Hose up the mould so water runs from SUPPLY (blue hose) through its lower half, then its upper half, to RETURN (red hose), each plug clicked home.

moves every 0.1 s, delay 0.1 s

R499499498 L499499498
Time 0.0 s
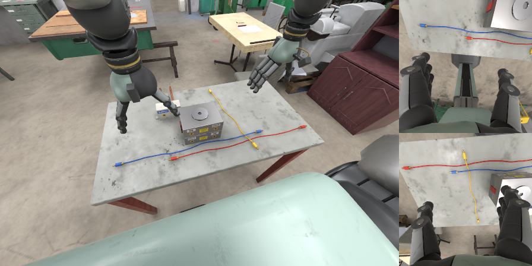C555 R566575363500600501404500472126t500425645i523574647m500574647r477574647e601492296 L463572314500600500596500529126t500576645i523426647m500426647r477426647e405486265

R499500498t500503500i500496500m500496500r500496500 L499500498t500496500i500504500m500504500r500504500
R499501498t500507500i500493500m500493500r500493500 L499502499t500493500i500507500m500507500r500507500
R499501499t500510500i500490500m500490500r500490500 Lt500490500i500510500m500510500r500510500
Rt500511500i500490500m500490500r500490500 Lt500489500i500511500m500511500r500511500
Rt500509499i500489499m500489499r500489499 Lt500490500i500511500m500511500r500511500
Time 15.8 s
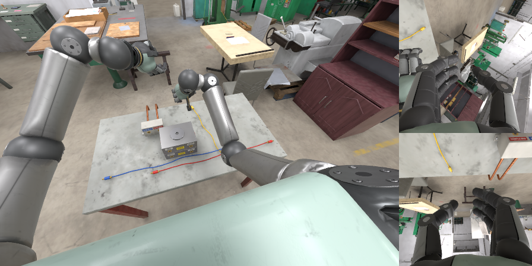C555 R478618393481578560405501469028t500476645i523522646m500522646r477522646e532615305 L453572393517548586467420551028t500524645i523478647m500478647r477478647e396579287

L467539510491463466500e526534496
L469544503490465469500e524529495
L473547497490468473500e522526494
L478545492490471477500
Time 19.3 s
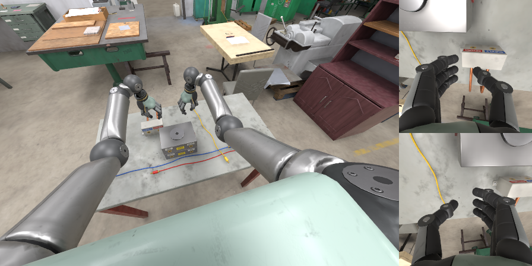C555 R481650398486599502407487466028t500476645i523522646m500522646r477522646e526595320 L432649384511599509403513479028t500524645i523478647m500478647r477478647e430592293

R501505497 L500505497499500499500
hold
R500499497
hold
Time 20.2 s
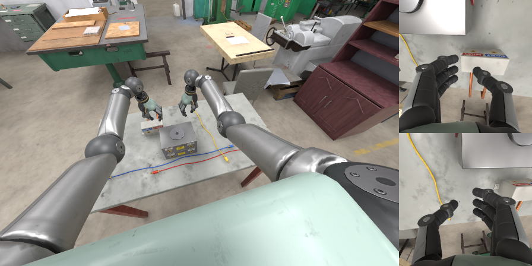C555 R481653398486599499407486466028t500476645i523522646m500522646r477522646e527593322 L432652384513599506403514479028t500524645i523478647m500478647r477478647e428590294

hold
hold
R501506497 L501507497
R501515496 L501516497
R501523496 L501523497
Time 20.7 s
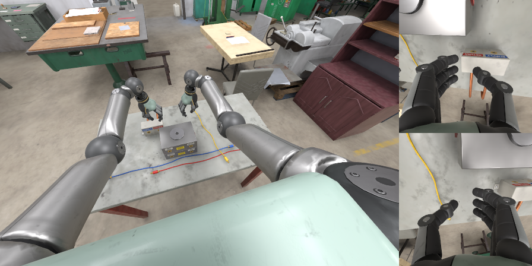C555 R481655398486599499407486466028t500476645i523522646m500522646r477522646e527594322 L432655384513599506403514479028t500524645i523478647m500478647r477478647e428591294

R500525496 L500524497
R500522496 L500521496
R501515495 L501515496
R502508491 L503508491
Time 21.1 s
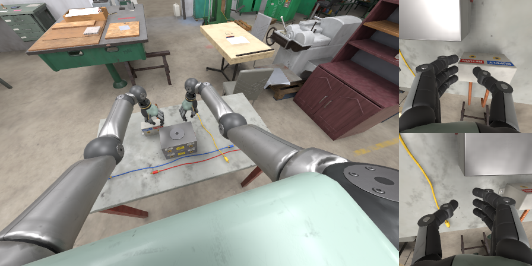C555 R481665397486599499407486466028t500476645i523522646m500522646r477522646e529594322 L432664383513599506403514479028t500524645i523478647m500478647r477478647e427591294

R503501487 L504501486
R503497486 L504498486
R503497488 L504497489
R502497491 L503497491
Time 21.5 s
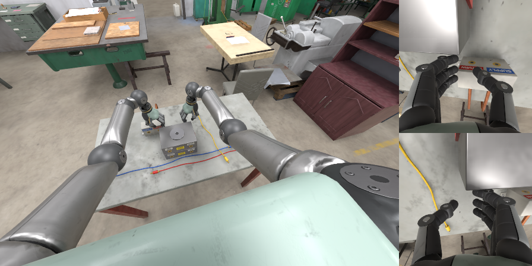C555 R482667393486599499407486466028t500476645i523522646m500522646r477522646e529601317 L434666379513599507403514479028t500524645i523478647m500478647r477478647e428598290

R502497494 L501497494
L500498496
hold
hold
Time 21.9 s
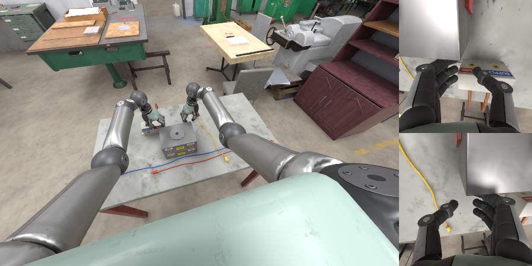C555 R483666392486599499407486467028t500476645i523521646m500522646r477522646e529602316 L434666377513599506403514479028t500524645i523478647m500478647r477478647e429599288

Ri500501501
R500498495 L501498496
R501497492 L502497493
R502497490 L503496490
R502497489i500502500 L503496489
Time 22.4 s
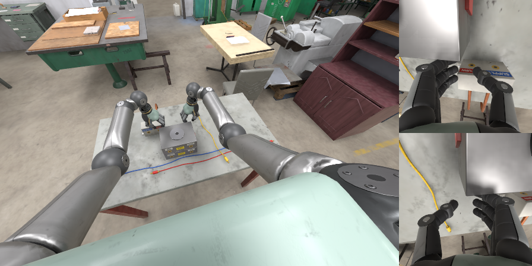C555 R483666391486599499406486468028t500476645i523521647m500522646r477522646e529603315 L434665377513599506403514479028t500524645i523478647m500478647r477478647e430600287

R502497488 L503496488i500499500
hold
Ri500503500
hold
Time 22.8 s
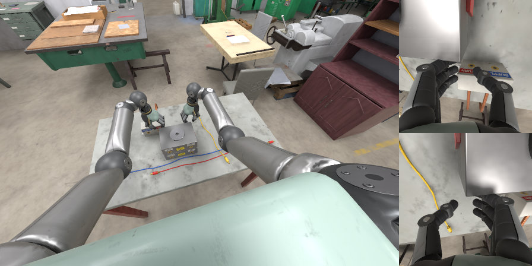C555 R484666389486599499406486469028t500476645i523520647m500522646r477522646e529604312 L435665374513599506404514477028t500524645i523479647m500478647r477478647e431602284

Ri500504500 Li500498500
L504496489
R502496487 L504496487
R502495485i500505500 L504496485
R502496485 L505496484
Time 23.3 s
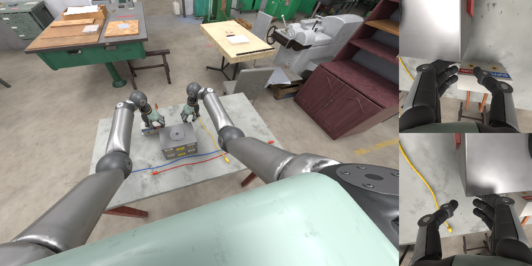C555 R484666388486599499406486469028t500476645i523520646m500522646r477522646e529605310 L435665373512599506404514476028t500524645i523479647m500478647r477478647e432603283

Ri500505501 Li500498500
Ri500506501 L505496485
R502495485 Li500497500
R502495483 L505496483
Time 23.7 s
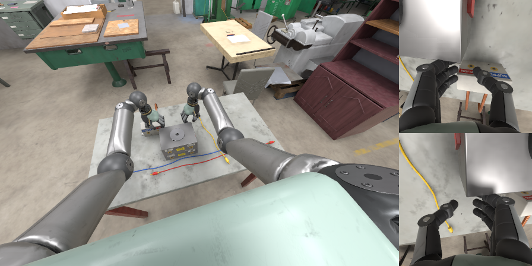C555 R485666387486599499406486470028t500476645i523521647m500522646r477522646e529605309 L435665372512599506404514475028t500524645i523479647m500478647r477478647e433604282

R502496481 L506496481
R502496481 Li500497500
L506496481
Li500496500
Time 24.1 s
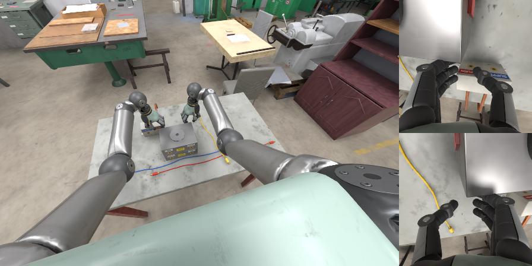C556 R485666386486599498405486471028t500476645i523521647m500522646r477522646e529606307 L435665371513599506404514474028t500524645i523479647m500478647r477478647e434604280

R502496481i500506500
R503496479 L507496479
R503496477i500507501 L508496477i500496500
L508496477
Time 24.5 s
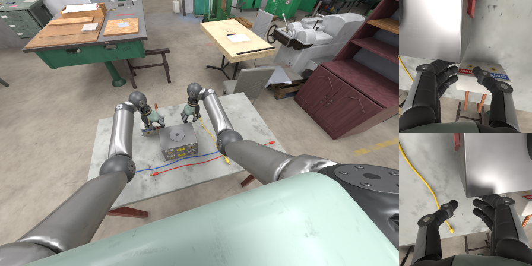C556 R485666385486599498405486472028t500476645i523521646m500522646r477522646e529606306 L436665370512599506405514473028t500524645i523479647m500478647r477478647e435605279

R503495477
hold
R505492489501501500500 L500492488501499501500i500495500
Ri500507500
